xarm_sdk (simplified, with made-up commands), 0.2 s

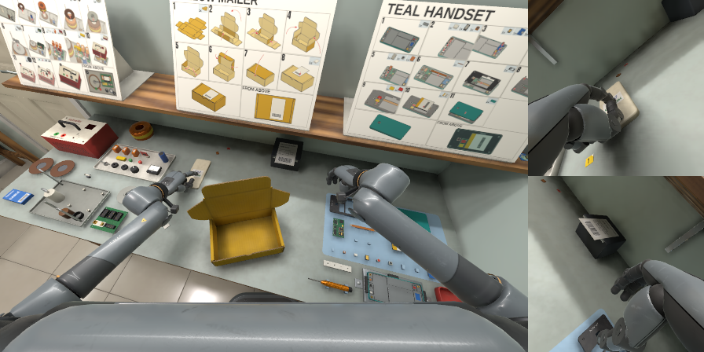R 463 -241 911, 0 -2 -100, 99 16 0, 57, tips 17 10 123, 27 84 125, 6 84 125, -16 83 121. L 544 308 799, 27 -7 -96, -93 24 -28, 0, tips 35 -77 94, 30 -112 120, 6 -40 64, -13 -37 59. Base. Head 0 54. Camera 122 -1 1469, 58 0 -81, 0 -100 0
right.set_servo_cartesian([463.2, -240.6, 911.3, -179.7, 1.2, 99.0])
right.set_gripper_position(505)
right.move_thumb(16.8, 10.3, 123.2)
right.move_index(26.9, 83.7, 124.7)
right.move_middle(5.6, 83.7, 124.5)
right.move_ring(-15.8, 83.2, 121.2)
left.set_servo_cartesian([544.2, 308.1, 798.5, -163.7, 0.1, -104.7])
left.set_gripper_position(0)
left.move_thumb(35.5, -77.0, 94.3)
left.move_index(29.7, -111.9, 120.0)
left.move_middle(5.6, -40.5, 64.4)
left.move_ring(-13.0, -37.4, 59.4)
base.move(0.0, 0.0, 0.0)
head.move(0.0, 54.4)

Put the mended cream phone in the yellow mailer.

right.set_servo_cartesian([463.7, -240.2, 911.2, -179.7, 1.3, 98.9])
right.set_gripper_position(503)
right.move_thumb(16.7, 10.2, 123.2)
right.move_index(26.6, 83.9, 124.7)
right.move_middle(5.6, 83.8, 124.5)
right.move_ring(-15.7, 83.4, 121.2)
left.set_servo_cartesian([524.9, 308.2, 793.3, -165.0, 0.2, -104.9])
left.move_thumb(35.9, -77.5, 94.4)
left.move_index(28.7, -99.9, 124.0)
left.move_middle(5.6, -40.2, 64.7)
left.move_ring(-13.2, -37.6, 60.1)
base.move(0.1, 0.0, 0.0)
